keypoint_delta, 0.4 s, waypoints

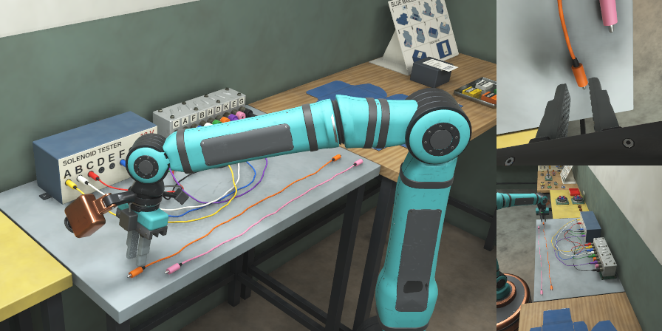R -182 818 1047, -12 98 -12, 71 0 -70, 22. Camera 865, 3 49 87, 100 -6 0

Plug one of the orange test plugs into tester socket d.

R499533500501500496504500500
